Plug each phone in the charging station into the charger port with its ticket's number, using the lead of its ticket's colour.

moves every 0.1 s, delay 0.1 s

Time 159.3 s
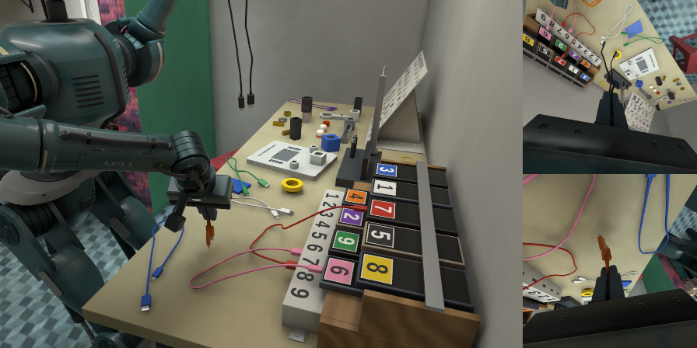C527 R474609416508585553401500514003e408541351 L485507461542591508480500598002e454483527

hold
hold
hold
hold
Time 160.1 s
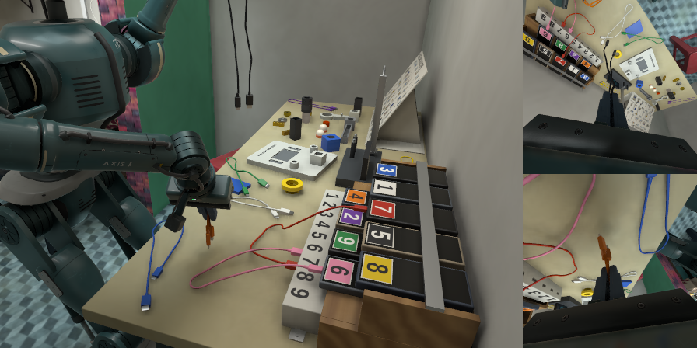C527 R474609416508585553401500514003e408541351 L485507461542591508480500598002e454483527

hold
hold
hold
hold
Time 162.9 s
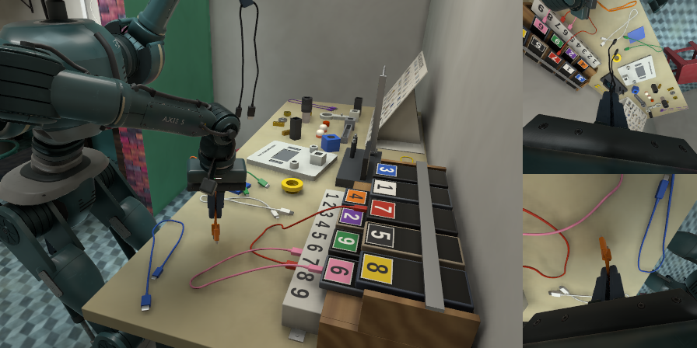C527 R475612421491598515402494483003e427531366 L491514458535593511468501595002e457485523

R502507504485488502500 L511510496499494502500
R502507503485488502500 L511510496498494502500
R502508503486488502500 L510510496498494503500
R501508503486489501500 L510510496499495503500
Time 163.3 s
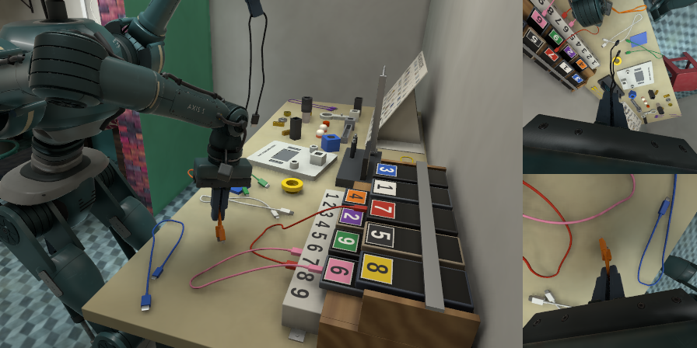C527 R476615422487599491406485468003e436529377 L496518456530595512459501591002e458486519

R501509502486488501500 L509509496500495502500
R502509501486488502500 L508508496499495502500
R502510502486489502500 L507507497499496502500
R502510501488491501500 L507507498499497501500
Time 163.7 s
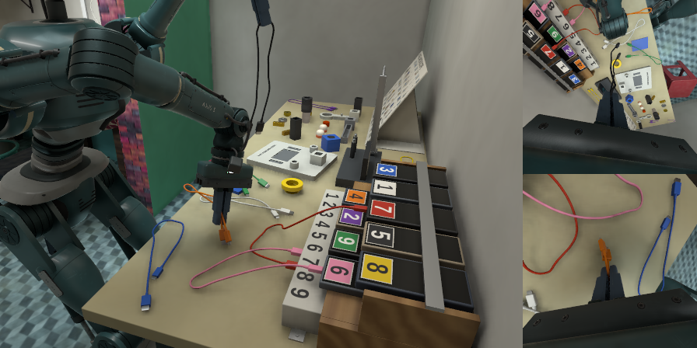C527 R477619423488594468414474456003e443529389 L500522454525596513452500588002e461489516

R501511502493494501500 L506506498500497501500
R500513502 L505504497500497501500
R500511501 L503503498499498501500
R500507501501500500521 L503503499499498501500
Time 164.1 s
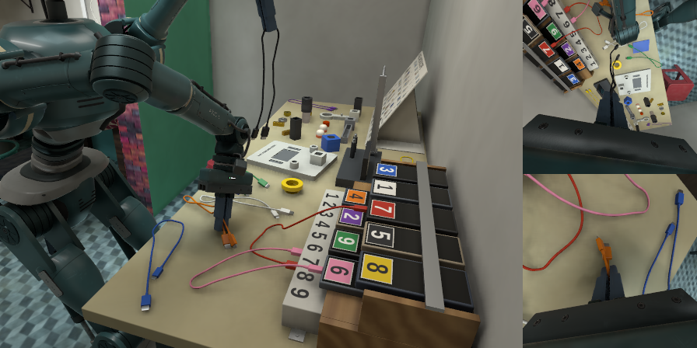C527 R477624424489590458417469453003e447532397 L502524453523596514449500586002e462491513

R500503501
R500501500
Re501498504
hold
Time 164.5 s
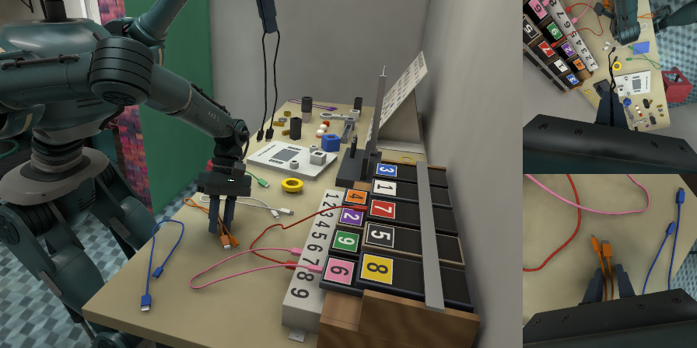C527 R477625423489590458418468453022e447533397 L502525453522597514447500585002e463492513

hold
hold
hold
hold
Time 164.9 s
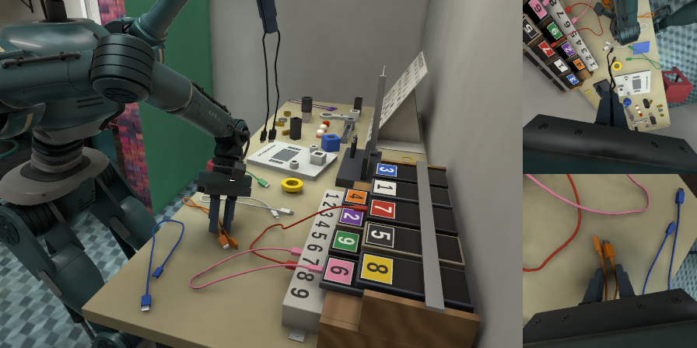C527 R477625423489590458418468453022e447532398 L503525453522597514447500585002e463492513

hold
hold
L502501500
hold
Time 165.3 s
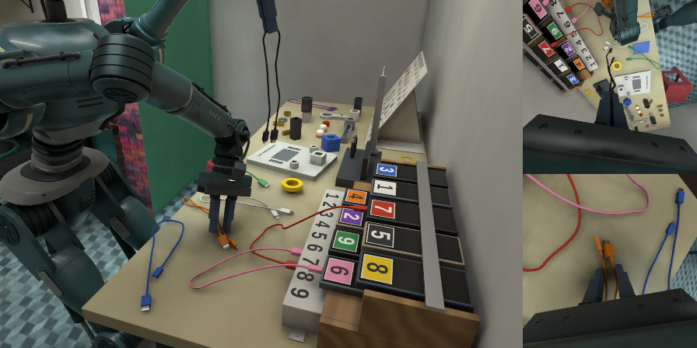C527 R477625423489590458418468453022e447532398 L503525453522597513447500585002e463492513

hold
hold
hold
hold
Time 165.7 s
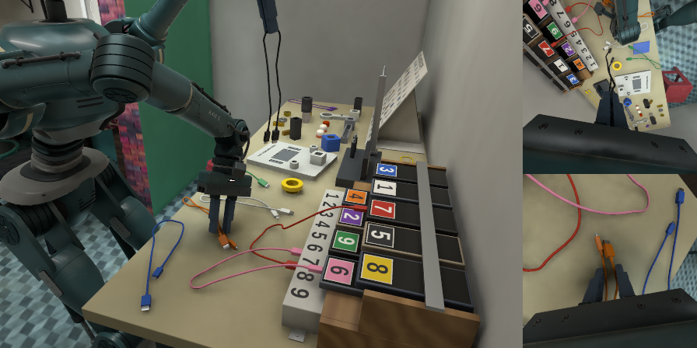C527 R477625423489590458418468453022e447532398 L503525453522597513447500585002e463492513

hold
hold
hold
hold
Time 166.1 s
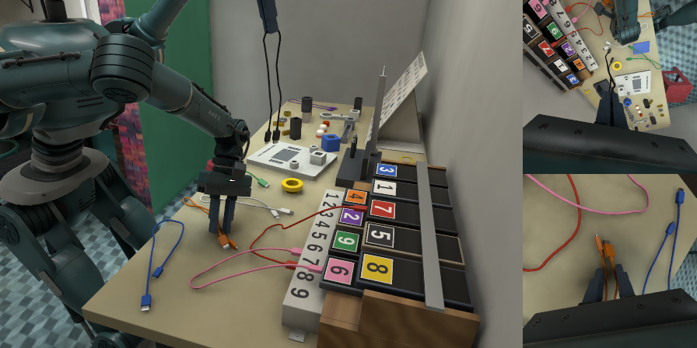C527 R477625423489590458418468453022e447532398 L503525453522597513447500585002e463492513

R503503502500500499514
hold
R504504502501500498500
hold
R505503502
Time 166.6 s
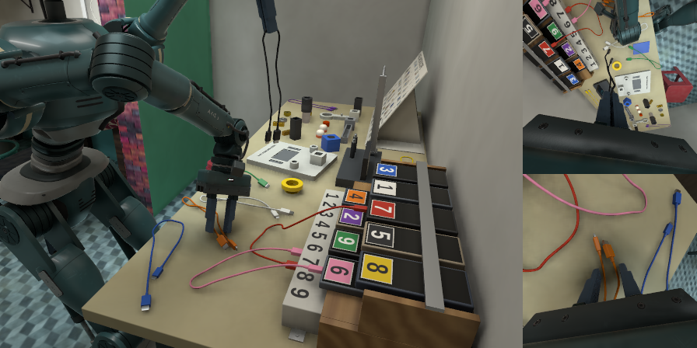C527 R476624423488590457418467454033e447532398 L502525453522597513447500585002e463492513

R505497502
R504489502
R501479500
R500477500500500500486
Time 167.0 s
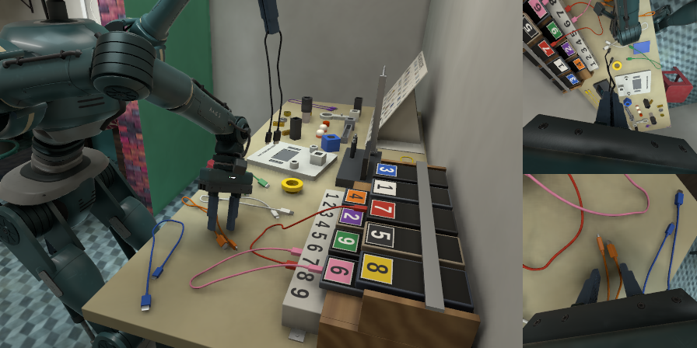C527 R477624424489590458417469453036e447531398 L503525453522597513447500585002e463492513

R500483499
R500487496501500500500 L500502499500499500500
R499484491501499499500 L500504497500497501500
R497482482503497497500 L499508494500494502500
